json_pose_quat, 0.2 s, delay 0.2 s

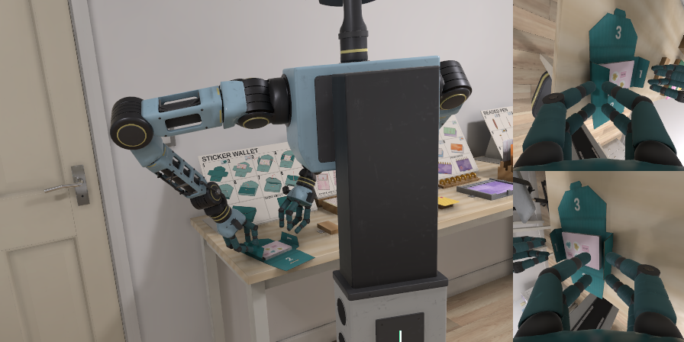R 375 112 860, -28 47 -84, 42 -72 -55, 19, tips 19 -18 131, 19 18 131, -19 18 131, -19 -18 131. L 287 259 856, 29 -50 -82, 42 -70 57, 7, tips 19 12 131, 19 -12 131, -19 -12 131, -19 12 131. Base. Camera -906 363 1350, 97 -12 -22, -14 -99 -8
{"right": {"position": [0.375, 0.112, 0.860], "rotation": [0.275, -0.925, -0.252, 0.076], "gripper": 0.019, "thumb": [0.019, -0.018, 0.131], "index": [0.019, 0.018, 0.131], "middle": [-0.019, 0.018, 0.131], "ring": [-0.019, -0.018, 0.131]}, "left": {"position": [0.287, 0.259, 0.856], "rotation": [0.291, 0.919, 0.253, 0.078], "gripper": 0.007, "thumb": [0.019, 0.012, 0.131], "index": [0.019, -0.012, 0.131], "middle": [-0.019, -0.012, 0.131], "ring": [-0.019, 0.012, 0.131]}, "base": [0.000, 0.000, 0.000]}

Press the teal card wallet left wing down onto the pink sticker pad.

{"right": {"position": [0.380, 0.105, 0.858], "rotation": [0.272, -0.925, -0.252, 0.076], "gripper": 0.013, "thumb": [0.019, -0.013, 0.131], "index": [0.019, 0.013, 0.131], "middle": [-0.019, 0.013, 0.131], "ring": [-0.019, -0.014, 0.131]}, "left": {"position": [0.286, 0.261, 0.853], "rotation": [0.286, 0.921, 0.253, 0.077]}}
